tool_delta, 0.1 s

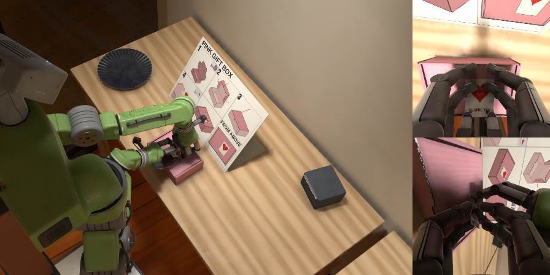R -36 1447 907, 68 53 52, 42 -85 32, 11, tips 19 -21 145, 18 6 141, -18 8 142, -18 -19 145. L 9 1472 938, 8 99 6, 60 0 -80, 13, tips 19 14 147, 18 -14 147, -18 -14 146, -18 14 146. Base. Camera 1547, 4 83 56, 100 -5 0

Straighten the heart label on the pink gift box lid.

R500500500500500500535t500484502i500522505m500521504r500484501 L498499508500500500499t500500500i500500500m500495502r500507503 B500500500
